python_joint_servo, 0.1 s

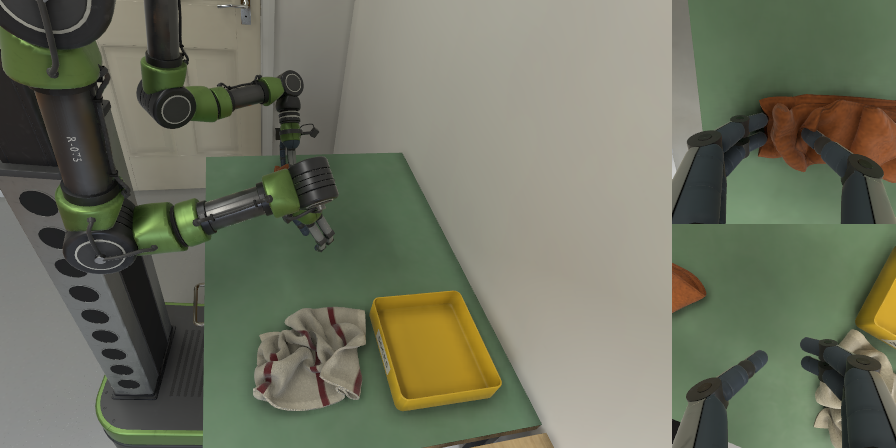R joints -14 -12 119 40 -107 66, 386 -65 981, 29 14 -95, 67 -73 10, 35, tips 0 -27 146, 12 26 146, -12 26 146. L joints 39 -14 102 40 -106 69, 319 317 869, 2 -7 -100, 22 -97 7, 37, tips 0 28 145, 12 -26 147, -12 -26 146. Torso joints 768. Base. Camera 334 -711 1664, 11 71 -70, 99 -3 12
right.servo_j([-0.250, -0.212, 2.081, 0.691, -1.864, 1.160])
right.gripper.move(0.035)
right.move_thumb(0.000, -0.027, 0.146)
right.move_index(0.012, 0.026, 0.146)
right.move_middle(-0.012, 0.026, 0.146)
left.servo_j([0.688, -0.252, 1.785, 0.704, -1.856, 1.201])
left.gripper.move(0.037)
left.move_thumb(0.000, 0.028, 0.145)
left.move_index(0.012, -0.026, 0.147)
left.move_middle(-0.012, -0.026, 0.146)
torso.move(0.768)
base.move(0.000, 0.000, 0.000)

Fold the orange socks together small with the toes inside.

right.servo_j([-0.250, -0.211, 2.081, 0.691, -1.864, 1.161])
right.gripper.move(0.036)
right.move_thumb(0.000, -0.027, 0.145)
left.servo_j([0.673, -0.257, 1.784, 0.703, -1.839, 1.209])
left.gripper.move(0.028)
left.move_thumb(0.000, 0.023, 0.145)
left.move_index(0.012, -0.021, 0.147)
left.move_middle(-0.012, -0.021, 0.146)
base.move(0.000, 0.000, 0.001)
